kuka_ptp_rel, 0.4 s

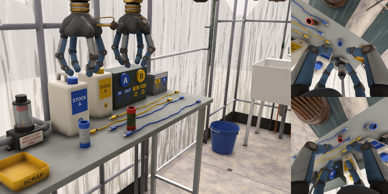R joints -3 90 -90 84 90 -90 72, 597 237 281, 0 0 -100, 97 26 0, 66, tips 0 -43 179, 43 0 179, 0 43 179, -43 0 179. L joints 69 109 -107 106 104 -69 17, 626 460 279, 0 0 -100, -97 26 0, 66, tips 0 43 179, 42 0 179, 0 -42 179, -42 0 179. Torso joints 443. Base. Camera -87 1067 462, 57 -77 -29, -80 -60 2

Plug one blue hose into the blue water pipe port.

R: PTP_REL {A1 0.04, A2 -0.31, A3 -0.15, A4 0.06, A5 -0.30, A6 0.18, A7 0.02}
R: GRIP(66.2)
L: PTP_REL {A1 -0.09, A2 -0.28, A3 -0.32, A4 -0.02, A5 -0.35, A6 0.24, A7 0.10}
L: GRIP(66.1)
SET_torso({t1 -36.3})
